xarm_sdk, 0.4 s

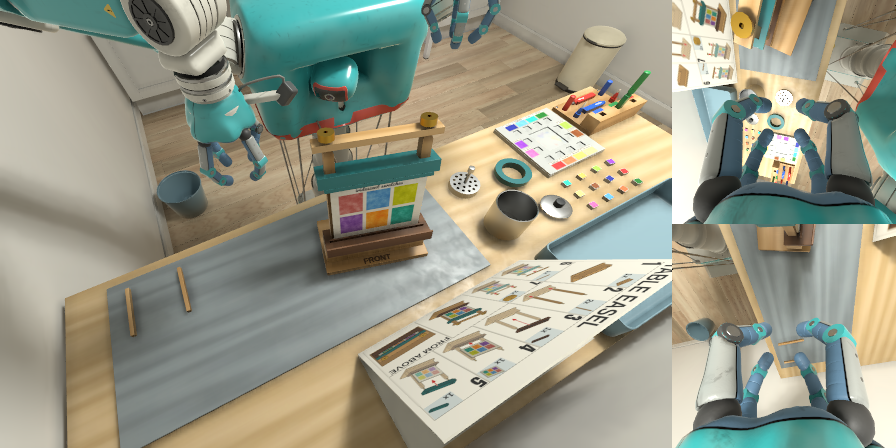R 407 -291 306, 0 0 -100, 59 -81 0, 40, tips 0 -27 123, 27 0 123, 0 27 123, -27 0 123. L 344 99 389, 19 -4 -98, -55 -83 -8, 40, tips 0 27 123, 27 0 123, 0 -27 123, -26 0 123. Base. Camera 772 -273 646, -52 19 -83, 37 93 -2
right.set_servo_cartesian([407.2, -291.1, 306.2, 179.8, 0.1, 36.4])
right.set_gripper_position(268)
right.move_thumb(0.0, -26.6, 122.9)
right.move_index(27.0, 0.0, 123.1)
right.move_middle(0.0, 26.6, 123.3)
right.move_ring(-26.8, 0.0, 123.5)
left.set_servo_cartesian([344.0, 98.6, 388.8, -175.6, -10.5, -34.1])
left.set_gripper_position(269)
left.move_thumb(0.0, 26.6, 123.1)
left.move_index(26.8, 0.0, 123.3)
left.move_middle(0.0, -26.8, 122.9)
left.move_ring(-26.3, 0.0, 122.7)
base.move(0.0, 0.0, 0.0)

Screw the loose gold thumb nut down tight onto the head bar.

finish()
